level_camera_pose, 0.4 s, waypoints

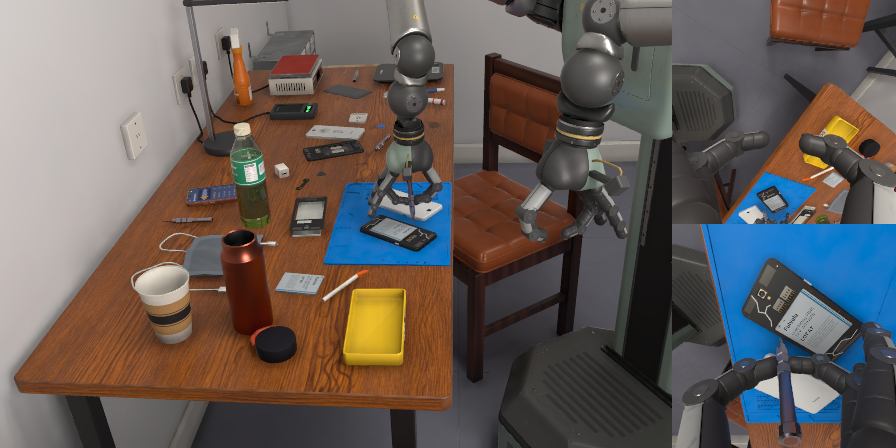R 97 707 1303, 0 100 5, -100 0 6, 5, tips 0 -13 129, 23 81 144, 0 10 131, -23 81 144. L 266 553 884, -17 98 -8, -91 -18 -37, 26, tips 0 23 129, 23 -102 129, 0 -21 131, -23 -102 129. Base. Camera 770, -4 49 87, 100 8 0
R524677576500600505400500506005t500500500i500500500m500500500r500500500 L566638471483598492409482463026t500500500i500500500m500500500r500500500 B500500500

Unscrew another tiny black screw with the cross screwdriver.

R525676576504600504432500573000t500521483i500501500m500467469r500501500 L566638471483598492409482463027t500501500
